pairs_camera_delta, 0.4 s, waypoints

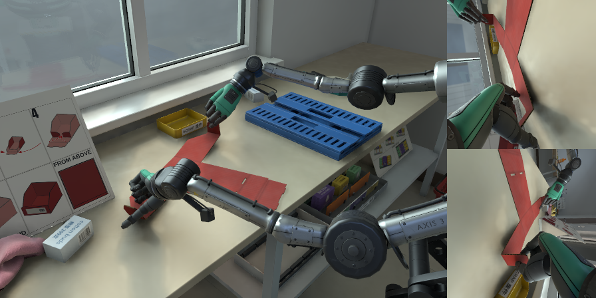R -37 -79 1209, -55 52 65, -35 56 -75, 0, tips 16 41 122, 17 52 124, 7 45 63, -10 43 56, -22 42 51. L -210 143 890, -74 60 30, -5 39 -92, 64, tips 15 7 124, 14 -100 125, 6 -43 74, -10 -40 66, -22 -39 59. Base. Camera 1410, 0 -86 -51

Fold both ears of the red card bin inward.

R: position x=+0 y=+0 z=+0 thumb thumb_x=+3 thumb_y=+21 thumb_z=-9 index index_x=+4 index_y=-21 index_z=-10 middle middle_x=+0 middle_y=+0 middle_z=+0 ring ring_x=+0 ring_y=-1 ring_z=+0 little little_x=+0 little_y=+0 little_z=+0 | L: position x=-4 y=+4 z=+15 rotation rx=-0.7 ry=+0.1 rz=-0.3 grip=-16 thumb thumb_x=+0 thumb_y=-14 thumb_z=+2 index index_x=+1 index_y=+12 index_z=+2 middle middle_x=+0 middle_y=+0 middle_z=-3 ring ring_x=+0 ring_y=+0 ring_z=-3 little little_x=+1 little_y=+0 little_z=-2 | base forward=+0 left=+0 turn_left=+0.0
